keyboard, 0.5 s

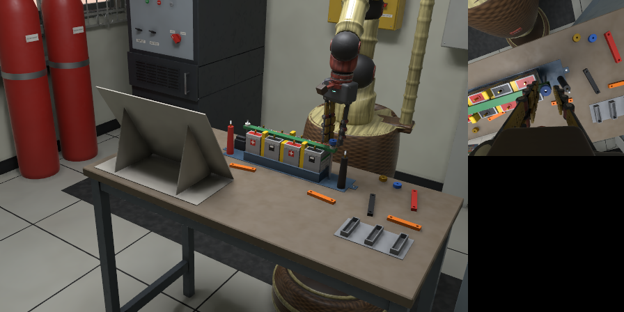R 320 565 1366, 0 100 0, 64 0 -77, 34. Base. Camera 713, 1 42 91, 100 -2 0

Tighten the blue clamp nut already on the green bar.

> e10 x21
